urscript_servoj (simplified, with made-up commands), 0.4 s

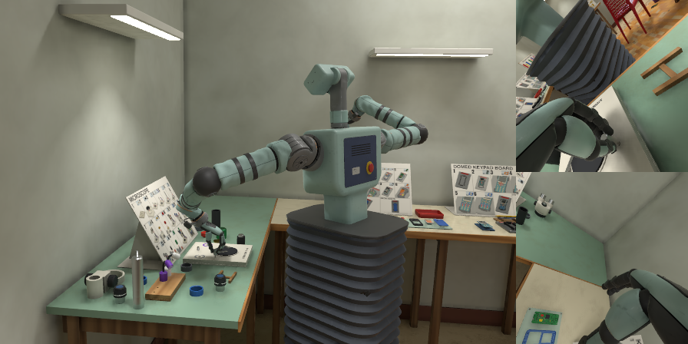R joints -49 82 81 119 128 -93 38, 303 -477 425, 0 0 -100, 100 6 0, 81, tips 13 -10 103, 18 89 104, 3 90 105. L joints 39 71 -61 93 138 -87 -91, 340 323 52, 3 -4 -100, 66 75 -1, 6, tips 12 -31 105, 20 -49 105, 5 -50 105. Torso joints 277. Base. Camera -829 1377 631, 66 -73 -17, -74 -67 2
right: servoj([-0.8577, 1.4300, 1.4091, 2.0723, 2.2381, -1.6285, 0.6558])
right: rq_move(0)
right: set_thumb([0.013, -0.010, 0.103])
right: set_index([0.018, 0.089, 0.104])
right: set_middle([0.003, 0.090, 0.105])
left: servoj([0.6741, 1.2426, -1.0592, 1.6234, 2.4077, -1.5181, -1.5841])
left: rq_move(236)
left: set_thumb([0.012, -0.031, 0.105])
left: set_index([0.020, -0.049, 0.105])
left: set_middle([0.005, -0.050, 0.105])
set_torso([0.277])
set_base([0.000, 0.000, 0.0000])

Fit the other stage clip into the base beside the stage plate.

left: servoj([0.6642, 1.2234, -1.0608, 1.6010, 2.3930, -1.5115, -1.5989])
left: rq_move(255)
left: set_thumb([0.013, -0.038, 0.103])
left: set_index([0.019, -0.046, 0.104])
left: set_middle([0.005, -0.047, 0.104])
set_base([0.000, 0.000, 0.0001])
